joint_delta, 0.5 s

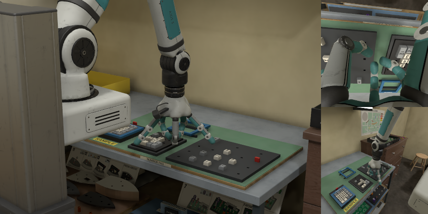R joints -4 34 126 8 18 -51, 475 42 64, 4 5 -100, 68 73 6, 20, tips 0 -18 133, 113 -37 129, 11 14 133, -11 14 133, -113 -37 129. Torso joints 743. Base. Camera -658 -990 640, 69 66 -29, 69 -72 0

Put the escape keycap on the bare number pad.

R589510480425529889499t500501500i500500500m500500500r500500500l501500501 B500500500
